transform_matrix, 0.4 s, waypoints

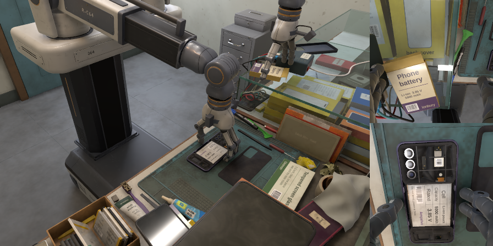R 613 -86 22, 1 0 -100, 100 3 1, 81, tips 0 -50 145, 12 48 147, -12 48 147. L 620 187 179, 0 0 -100, 0 -100 0, 126, tips 0 75 145, 12 -74 147, -12 -74 147. Camera 952 -579 572, -54 58 -62, 73 69 1
right matrix: -0.031 0.999 0.008 0.613 1.000 0.031 0.003 -0.086 0.003 0.008 -1.000 0.022; gripper: 0.081; thumb: 0.000 -0.050 0.145; index: 0.012 0.048 0.147; middle: -0.012 0.048 0.147
left matrix: 1.000 -0.001 -0.002 0.620 -0.001 -1.000 0.000 0.187 -0.002 0.000 -1.000 0.179; gripper: 0.126; thumb: 0.000 0.075 0.145; index: 0.012 -0.074 0.147; middle: -0.012 -0.074 0.147

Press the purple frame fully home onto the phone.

right matrix: -0.026 0.999 0.023 0.612 1.000 0.027 -0.001 -0.087 -0.001 0.023 -1.000 0.034; middle: -0.012 0.049 0.147
left matrix: 1.000 0.000 -0.001 0.620 0.000 -1.000 0.000 0.187 -0.001 0.000 -1.000 0.179
